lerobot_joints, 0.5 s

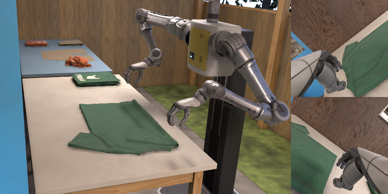R joints 74 86 -147 144 -41 -72 133, 395 -317 148, 30 1 -95, 95 1 30, 39, tips 14 23 134, 25 78 136, 7 78 135, -11 78 131. L joints -27 34 16 143 -146 63 -169, 376 315 128, 27 -2 -96, -96 4 -27, 39, tips 14 -23 134, 25 -78 135, 7 -78 135, -11 -79 131. Torso joints 787. Base. Camera 1047 1655 749, -34 -89 -32, -94 34 5
{"right_j1.pos": 73.9, "right_j2.pos": 85.7, "right_j3.pos": -147.0, "right_j4.pos": 144.0, "right_j5.pos": -40.8, "right_j6.pos": -72.0, "right_j7.pos": 133.4, "right_grip.pos": 37, "right_thumb_x.pos": 14.1, "right_thumb_y.pos": 23.1, "right_thumb_z.pos": 134.0, "right_index_x.pos": 25.0, "right_index_y.pos": 78.0, "right_index_z.pos": 135.7, "right_middle_x.pos": 6.6, "right_middle_y.pos": 78.2, "right_middle_z.pos": 135.0, "right_ring_x.pos": -11.2, "right_ring_y.pos": 78.4, "right_ring_z.pos": 131.4, "left_j1.pos": -27.2, "left_j2.pos": 34.0, "left_j3.pos": 15.7, "left_j4.pos": 143.0, "left_j5.pos": -145.8, "left_j6.pos": 62.7, "left_j7.pos": -168.8, "left_grip.pos": 37, "left_thumb_x.pos": 14.1, "left_thumb_y.pos": -23.4, "left_thumb_z.pos": 133.9, "left_index_x.pos": 24.6, "left_index_y.pos": -78.2, "left_index_z.pos": 135.2, "left_middle_x.pos": 6.8, "left_middle_y.pos": -78.0, "left_middle_z.pos": 135.4, "left_ring_x.pos": -11.2, "left_ring_y.pos": -78.7, "left_ring_z.pos": 131.1, "t1.pos": 787.2, "forward.pos": 0.0, "left.pos": 0.0, "turn_left.pos": 0.0}

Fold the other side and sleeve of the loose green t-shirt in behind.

{"right_j1.pos": 70.1, "right_j2.pos": 82.5, "right_j3.pos": -137.3, "right_j4.pos": 140.1, "right_j5.pos": -34.1, "right_j6.pos": -71.2, "right_j7.pos": 125.9, "right_grip.pos": 37, "right_thumb_x.pos": 13.7, "right_thumb_y.pos": 23.2, "right_thumb_z.pos": 133.9, "right_index_x.pos": 25.0, "right_index_y.pos": 78.0, "right_index_z.pos": 135.7, "right_middle_x.pos": 6.7, "right_middle_y.pos": 78.2, "right_middle_z.pos": 135.0, "right_ring_x.pos": -11.2, "right_ring_y.pos": 78.3, "right_ring_z.pos": 132.1, "left_j1.pos": -27.2, "left_j2.pos": 34.0, "left_j3.pos": 15.7, "left_j4.pos": 143.0, "left_j5.pos": -145.8, "left_j6.pos": 62.8, "left_j7.pos": -168.8, "left_grip.pos": 37, "left_thumb_x.pos": 13.7, "left_thumb_y.pos": -22.9, "left_thumb_z.pos": 133.8, "left_index_x.pos": 25.3, "left_index_y.pos": -78.7, "left_index_z.pos": 135.5, "left_middle_x.pos": 7.0, "left_middle_y.pos": -78.5, "left_middle_z.pos": 135.4, "left_ring_x.pos": -11.2, "left_ring_y.pos": -78.8, "left_ring_z.pos": 131.1, "t1.pos": 787.2, "forward.pos": 0.1, "left.pos": 0.0, "turn_left.pos": 0.0}
